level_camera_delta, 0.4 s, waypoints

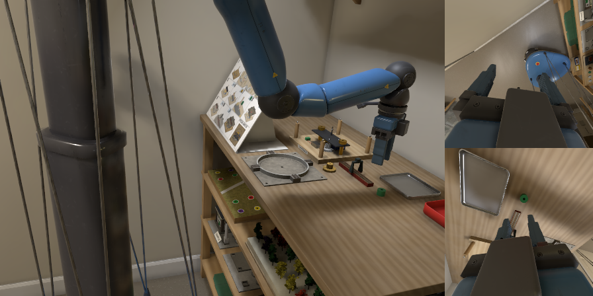R 449 409 936, 0 100 0, -67 0 -74, 38. L -478 393 1318, 0 100 0, 92 0 -40, 94. Base. Camera 1367, 1 39 92, 100 -4 0

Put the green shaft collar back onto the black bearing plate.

R507541469499498500500 L500500500 B500500500
